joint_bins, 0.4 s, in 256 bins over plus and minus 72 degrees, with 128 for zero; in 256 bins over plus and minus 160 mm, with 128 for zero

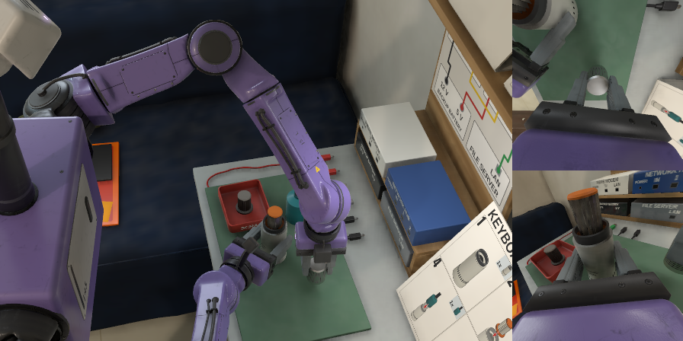R joints 43 5 85 79 -58 34 93, 450 236 74, 59 78 -19, 80 -60 0, 55. L joints 111 19 37 89 -47 -56 -26, 530 144 90, 1 0 -100, 100 0 1, 37. Torso joints 819. Camera 356 -673 1314, 4 66 -75, 100 -5 1

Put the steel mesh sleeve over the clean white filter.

128 128 128 128 128 128 128 122 156 146 125 153 135 115 130 75 127
